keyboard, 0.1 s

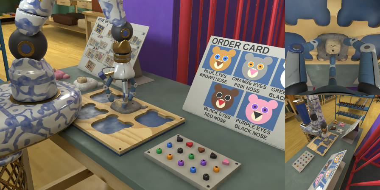R -73 434 998, -2 100 0, -27 -1 96, 63, tips 0 -40 147, 34 20 146, -33 20 147. Base. Camera 488, 0 38 92, 100 0 0

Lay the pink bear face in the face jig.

> r8
